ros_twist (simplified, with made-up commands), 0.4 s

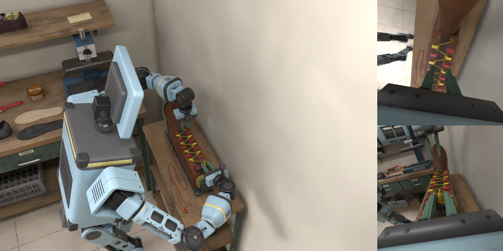R 490 -89 180, -10 97 -20, 100 10 0, 21. L 472 131 250, 0 0 -100, 100 -1 0, 26. Base. Camera -12 -1066 1617, 27 64 -73, 92 -38 0

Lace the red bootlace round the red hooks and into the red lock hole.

right_twist: {linear: {x: -0.019, y: -0.072, z: 0.020}, angular: {x: -0.18, y: 0.00, z: -0.01}}
right_gripper: {position: 0.037}
left_twist: {linear: {x: 0.000, y: 0.000, z: 0.000}, angular: {x: 0.00, y: 0.00, z: 0.00}}
left_gripper: {position: 0.026}
cmd_vel: {linear: {x: 0.000, y: 0.000}, angular: {z: 0.000}}
